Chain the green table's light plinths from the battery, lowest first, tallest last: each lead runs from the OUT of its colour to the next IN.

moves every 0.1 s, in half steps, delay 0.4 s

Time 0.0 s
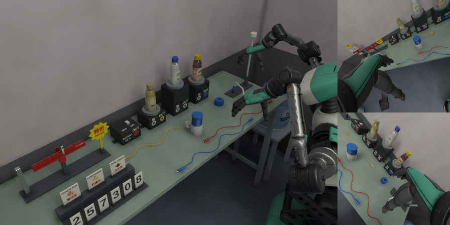C536 R609685594501600500409500542096t515488623i521606624m504606625r487607622l472604602e695678625 L584675477499600500590501457096t515512623i521394624m504394625r487393622l472396602e615689410

hold
R503492499 L503494499
R505478498e490498502 L505480498e491492507
R505462498501500503500e486488503 L507464499501500503500e487480510
R505450498e490472498 L505452498e490466509
R505446498e492464494 L505444498e491458511
R503446499e493460491 L503446499e495456513
R497458501e497464492 L499458502e500462506
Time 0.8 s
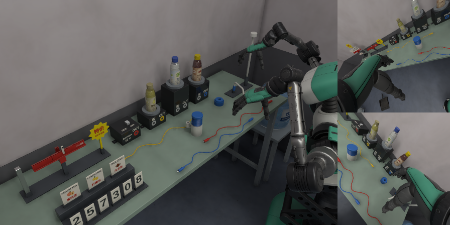C536 R609680594500600501409500542096t515488623i521606624m504606625r487607622l472604602e693677625 L584671477499600501590501457096t515512623i521394624m504394625r487393622l472396602e613687411

R497466503e500468494 L497466501e503466503
R499470502e502470494 L497468501e504468502
R502470501e502472496 L500470500e504470502
R500464500e500468494 L500464500e504466502
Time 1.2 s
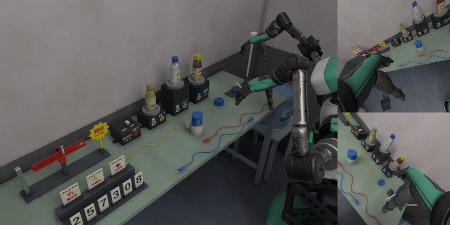C536 R610669594499600501409499542096t515488623i521606624m504606625r487607622l472604602e692669624 L585660476498600501591502458096t515512623i521394624m504394625r487393622l472396602e612678413

R498464499e499466493 L500464500e504466502
R498466499e499468493 L498466499e504466502
R497468501501500498500e500468494 L497468501e504466502
R497474503e500472496 L497472503499500497500e505466498
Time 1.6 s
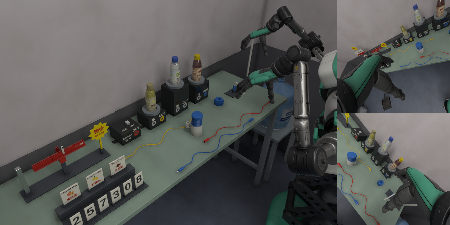C536 R610662594499600501409499542096t515488623i521606624m504606625r487607622l472604602e692662622 L585652477498600501591502458096t515512623i521394624m504394625r487393622l472396602e613671414

R497482503e501478498 L497482503e509470495
R497496501498500499500e500492500 L497494503
Re496504500
hold
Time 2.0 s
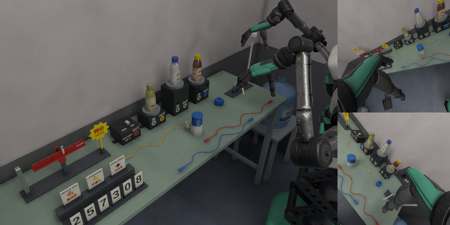C536 R609655594500600501409500542096t515488623i521606624m504606625r487607622l472604602e692655621 L584645477499600500590501457096t515512623i521394624m504394625r487393622l472396602e614663414

L498496499
hold
B501500499
B504501490
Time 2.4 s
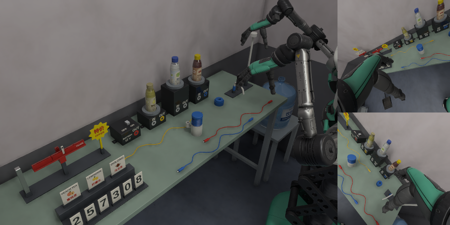C536 R609655594501600500409501542096t515488623i521606624m504606625r487607622l472604602e691655621 L584645477500600500591500458096t515512623i521394624m504394625r487393622l472396602e615662413

B511502474
B519502457
L493502506 B525502444
B528503436
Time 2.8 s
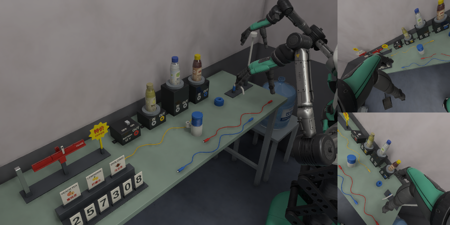C536 R610655595501600500410500543096t515488623i521606624m504606625r487607622l472604602e692655621 L583645478499600500590501457096t515512623i521394624m504394625r487393622l472396602e613662414

B530503433
B529503435
B525502442
R503498499 B520502453
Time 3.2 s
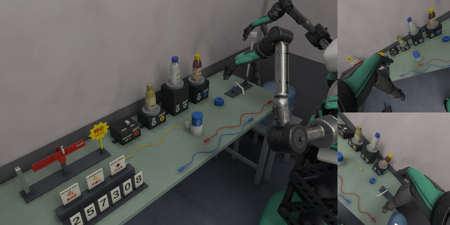C536 R616655613501600500417501556096t515488623i521606624m504606625r487607622l472604602e702655626 L571645501500600500582501443096t515512623i521394624m504394625r487393622l472396602e591662433

B514501468
B506501485
hold
hold
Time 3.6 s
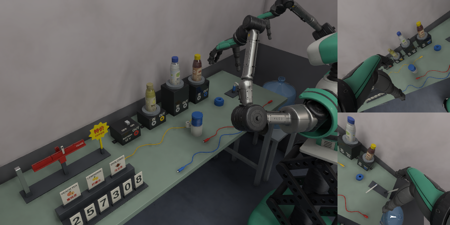C536 R626655631501600500428501570096t515488623i521606624m504606625r487607622l472604602e713655629 L563645529500600500571500430096t515512623i521394624m504394625r487393622l472396602e571662458

hold
hold
hold
hold
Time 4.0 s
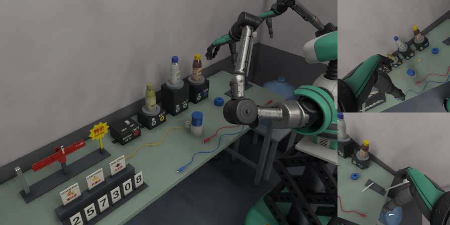C536 R628655633501600500430501572096t515488623i521606624m504606625r487607622l472604602e715655629 L563645532500600500569501428096t515512623i521394624m504394625r487393622l472396602e568662462

hold
hold
hold
Li498500500m500512501r500507501l500501500
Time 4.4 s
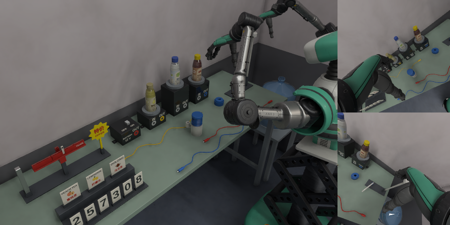C536 R628655633501600500430501572096t515488623i521606624m504606625r487607622l472604602e715655629 L562645533500600500569500428096t515512623i521394624m504394625r487393622l472396602e568662462

Li496500500m500543488r500533498l502518507
R500500500 L500500500i495500500m501558464r502561474l505549500
Lm502544455r502555453l507562474
Li498500500m502520466r504530452l505543455
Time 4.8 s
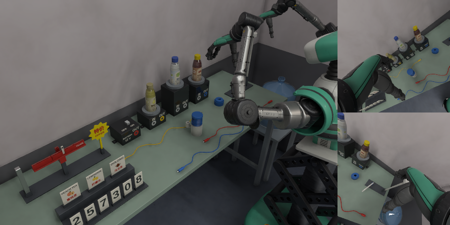C536 R628655633501600500430501572096t515488623i521606624m504606625r487607622l472604602e715655629 L563645533500600500569501428096t515512623i521394624m504396626r487395622l472396602e568662462

Lm501505485r502507473l503515461
Lm500502493l501500480
Lm500500495r500500494
L508508508t500495501i500505501l501500497
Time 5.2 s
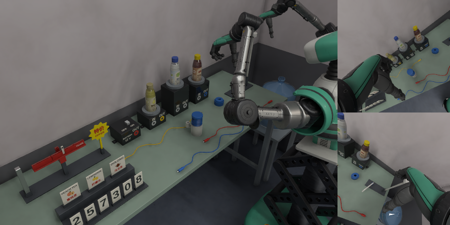C536 R628655633501600500430501572096t515488623i521606624m504606625r487607622l472604602e715655629 L563645533500600500569501428072t515512623i516396624m506455582r490459579l478461581e568662462

L524526525501500498500t500490501i500510501l500500498e502498494
L541544541502500496500t500488501i500511501e502498494
L555554551504502495500t500489500i500512496
L559562557504502495500t500489494i500513488
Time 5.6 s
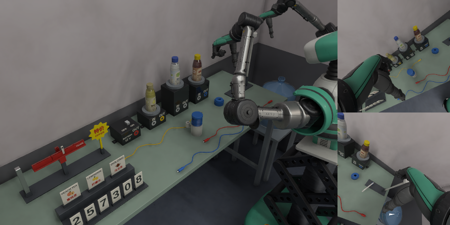C536 R628655633501600500430501572096t515488623i521606624m504606625r487607622l472604602e715655629 L563646533500600500569501428070t515511623i515396624m506456575r490460567l479461561e568662462

L562566558504502495500t500488487i501514483
L564568559504502495500t501489484i501511487
L564566559504500495500t501491488i501510494
L564566559505500493500t501489494i501510499
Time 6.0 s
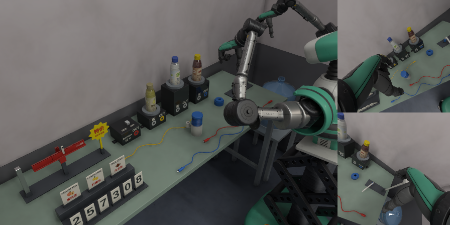C536 R628655633501600500430501572096t515488623i521606624m504606625r487607622l472604602e715655629 L573657544502600502569500427046t515496624i516414621m506456574r490460566l479461559e568663463

L562566558505502493500t500490497i500505499
L562568558504502495500t500495499i500504500e493508549
L564568559506502496500e495508554
L564566559506502496500e496512561
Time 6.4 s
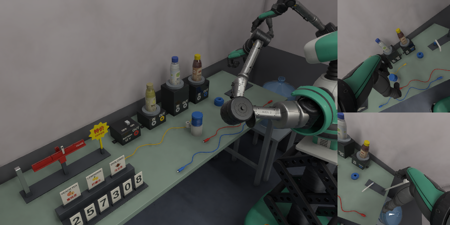C536 R628655633501600500430501572096t515488623i521606624m504606625r487607622l472604602e715655629 L587671557506600505568500427025t517482608i517428608m506456574r490460566l479461559e566665471

L564566559504502495500t500499500e499518571
L562568558504500495500t501498500e502518572
L562566558506500496500t501500500e507518572
L562566558506502496500t500498499i500504499m500500499r500500499e512522574
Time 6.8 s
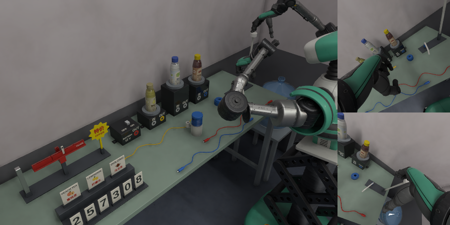C536 R628655633501600500430501572096t515488623i521606624m504606625r487607622l472604602e715655629 L601686570509599508567500426017t517477607i517432608m506456574r490460566l479461559e564667483

L564566559504502495500t500499500i500500499m500501500r500499500e516526576
L562568558504500495500m500500501e523528576
L562568558506500496500i500498500m500500501r500500501
L562568558506502496500e531544571
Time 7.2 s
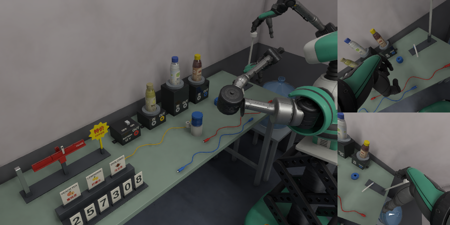C536 R628655633501600500430501572096t515488623i521606624m504606625r487607622l472604602e714655629 L614700583513599511567500425016t517475607i517433608m506456574r490460566l479461559e566672499

L562568558504502495500
L562568558504500495500
L562566560506500496500
L562566558506502496500
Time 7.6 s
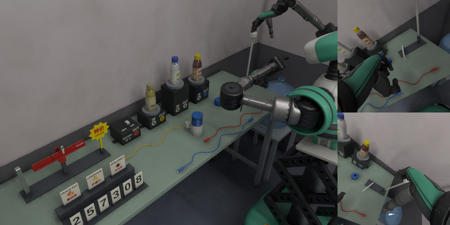C536 R628655633501600500430501572096t515488623i521606624m504606625r487607622l472604602e715655629 L628715596516598514566500425015t517474607i517432607m506457575r490460566l479461559e571679516

L559566557506502496500e548532550
L554566553506500496500e547530543
L546564545504500495500e545532534
L537562537504500495500e536534523
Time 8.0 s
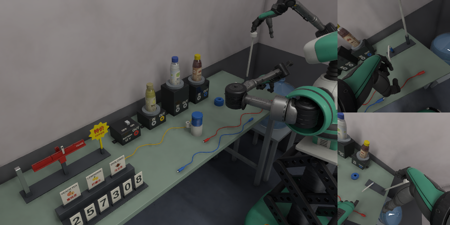C536 R628655633501600500430501572096t515488623i521606624m504606625r487607622l472604602e714655629 L642730609520597516565500424015t517474607i517432607m506457575r490460566l479461559e581688529

L525556528e527530513
L515552517503500497500e517528505
L506544507503502497500e508522497
L502534501e502518494
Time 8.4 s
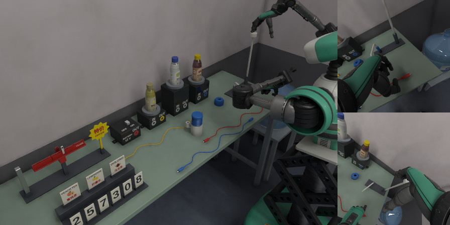C536 R628655633501600500430501572096t515488623i521606624m504606625r487607622l472604602e715655629 L653743619523595519565500424015t517474607i517432607m506457575r490460566l479461559e591694537

L498516499e501508498
hold
hold
hold
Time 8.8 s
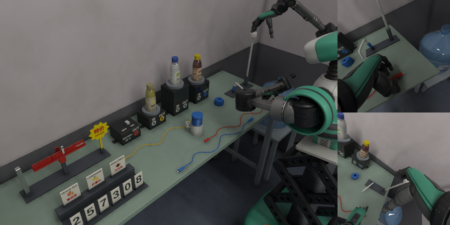C536 R628655633501600500430501572096t515488623i521606624m504606625r487607622l472604602e715654629 L655753621525595520564500423015t517474607i517432607m506457575r490460566l479461559e593699538

L500498500
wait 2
L500500500
L499504502
L501508503501498498500
L503508503
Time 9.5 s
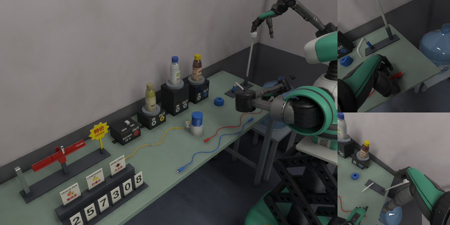C536 R628655633501600500430501572096t515488623i521606624m504606625r487607622l472604602e715655629 L655754621525595520564500423015t517474607i517432607m506457575r490460566l479461559e593699538

L503508503
L501508503502500501500
L501508503
L501508503
L501510503
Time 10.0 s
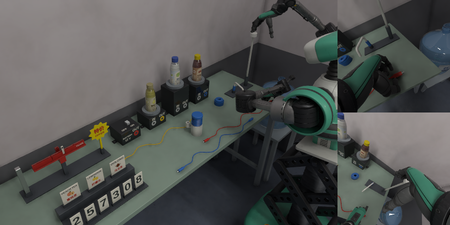C536 R628655633501600500430501572096t515488623i521606624m504606625r487607622l472604602e715655629 L655755622525594521565499424015t517474607i517432607m506457575r490460566l479461559e594701538

L501510503
L500510500
L500508500500498500500
L500508500
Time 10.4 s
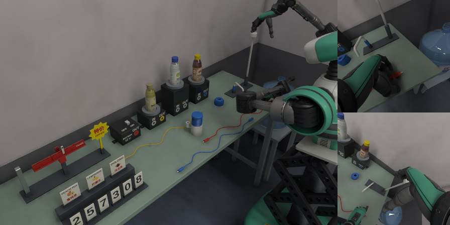C536 R628655633501600500430501572096t515488623i521606624m504606625r487607622l472604602e715655629 L655757623525594522565500424015t517474607i517432607m506457575r490460566l479461559e595702538

L500508500
L500508500
L500508500
L500498500
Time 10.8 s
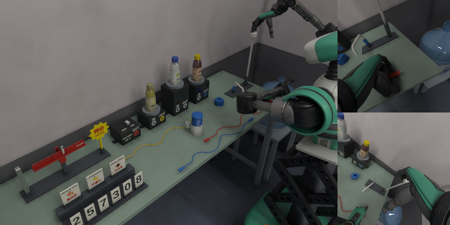C536 R628655633501600500430501572096t515488623i521606624m504606625r487607622l472604602e715655629 L655759623525594522565500424015t517474607i517432607m506457575r490460566l479461559e596703538

hold
hold
hold
hold
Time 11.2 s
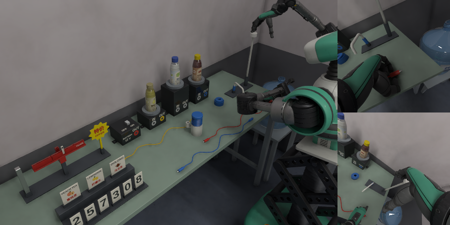C536 R628655633501600500430501572096t515488623i521606624m504606625r487607622l472604602e715655629 L655760623525594522565500424014t518474606i517432607m506457575r490460566l479461559e596703538

hold
Lt500495500i500504501
hold
Li500505500
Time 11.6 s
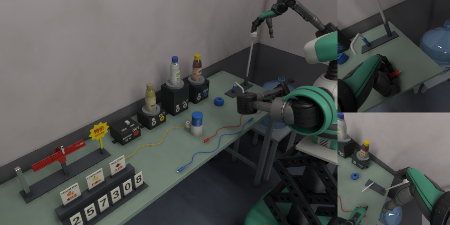C536 R628655633501600500430501572096t515488623i521606624m504606625r487607622l472604602e715655629 L655760623525594522565500424015t517474607i517432607m506457575r490460566l479461559e596703538

Lt500498500i501506500
Li501506500
Lt500498500i501505500
Lt500497500i500506500
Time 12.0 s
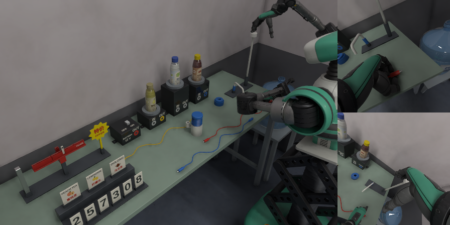C536 R628655633501600500430501572096t515488623i521606624m504606625r487607622l472604602e715655629 L655760623525594522565500424009t517470607i517435608m506457575r490460566l479461559e596703538

Lt500497500i500506500
Lt500500499i500502499
Lt501497497i501504496m500500498r500500498l500500499
Lt501494496i501506495m500500497r500500497l501500497
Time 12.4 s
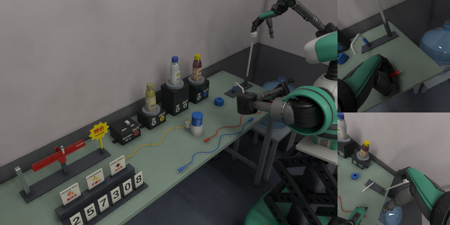C536 R628655633501600500430501572096t515488623i521606624m504606625r487607622l472604602e715655629 L655760623525594522565500424004t517468607i519442608m506457575r490460566l479461559e596703538

Lt501493497m500500497r500500497
Lt500493497i501508496m500500497r500500497l501499497
Lm500500497r500500497
Lm500500497r500500497l500500498
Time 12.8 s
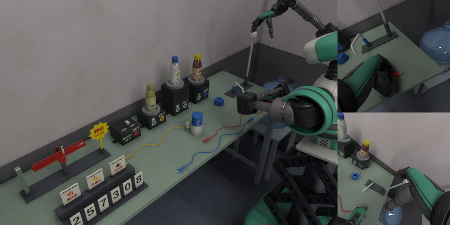C536 R628655633501600500430501572096t515488623i521606624m504606625r487607622l472604602e715655629 L655760623525594522565500424002t518467606i519444608m506457573r490460565l479461559e596703538

Lm500500497r500500497l500500498
hold
L499488497m500500497r500499497l500499498
L497464497500496500500
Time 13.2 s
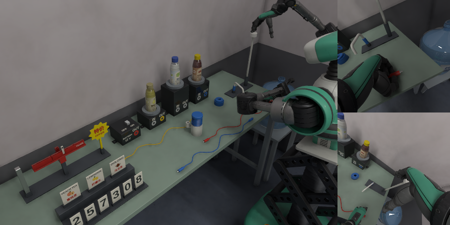C536 R628655633501600500430501572096t515488623i521606624m504606625r487607622l472604602e715655629 L655760623525594522565500424001t518466606i518444608m506457570r490460562l479460555e596703538

L487444490500490500500i502508496m500500497l500499498
L472438473500482500500r499499498
L451448456500478500500e461478475
L432468439500478500500m500499499r500499499e448482459
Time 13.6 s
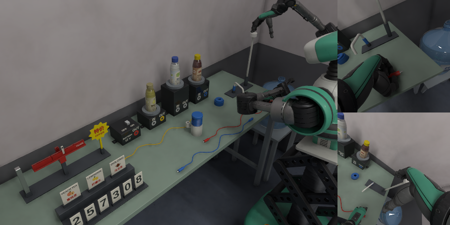C536 R628655633501600500430501572096t515488623i521606624m504606625r487607622l472604602e715655629 L655758623525594522566500425001t517466606i518444608m506456566r490460558l479459553e595702538

L421486430498478499500e442492446
L418498427498476499500m500499499r500498499e445498438
L417500429499476502500e450498434
L420500428499478502500e452498428
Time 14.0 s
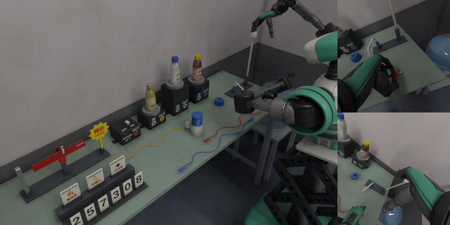C536 R628655633501600500430501572096t515488623i521606624m504606625r487607622l472604602e715655629 L647746616522594526575501434001t518466606i520444608m506456564r490459556l478459551e587698532

L420502426498478499500e456496423
L418502427498476499500e460494419
L418500427497476501500e465492416
L420500428497478501500e469490413
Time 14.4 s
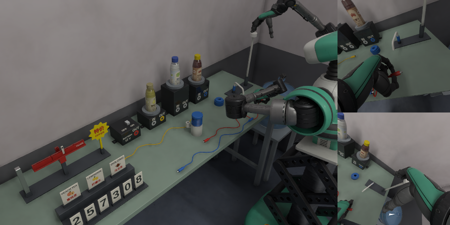C536 R628655633501600500430501572096t515488623i521606624m504606625r487607622l472604602e715655629 L630746601517594529585501448001t518466606i520444608m506455563r490457556l478459551e576698518

L420500428500478500500e475488408
L419500430500476500500e481486405
L419500430498476499500e489482407
L420502428497478501500e496480405
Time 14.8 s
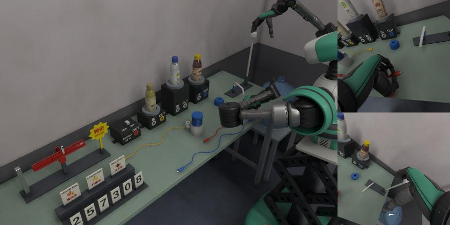C536 R628655633501600500430501572096t515488623i521606624m504606625r487607622l472604602e715655629 L612746585512594531593500463001t518466606i520444608m506455563r490457556l478459551e568696500

L420500428499478502500e503480404
L420500428500476500500e509478404
L421500430500476500500
L419498430499478502500
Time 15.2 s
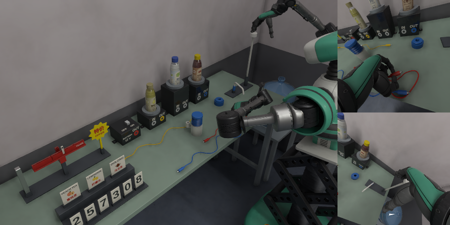C536 R628655633501600500430501572096t515488623i521606624m504606625r487607622l472604602e715655629 L595746570507594532598499479001t518466606i520444608m506455563r490457556l478459551e565692479

L420500428497478501500
L420500428498476499500
L419500430500476500500
L419498430499478502500
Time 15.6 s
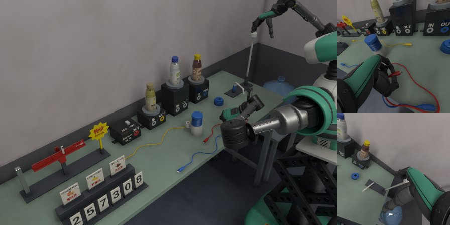C536 R628655633501600500430501572096t515488623i521606624m504606625r487607622l472604602e715655629 L577746555501594533600500496001t517466606i520444608m506455563r490457556l478459551e569688458

L418498431499478502500
L414498441500476500500
L407500457500474500500t502493497
L399500482499474502500
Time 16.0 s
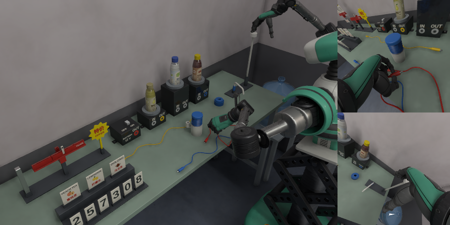C536 R628655633501600500430501572096t515488623i521606624m504606625r487607622l472604602e715655629 L560746539496594533599500513001t517466606i520444608m506455563r490457556l478459551e576683443

L397500509499474502500
L402500533499474502500e459516567
L407500546499476502500e457514577
L410498549499478502500e461514583
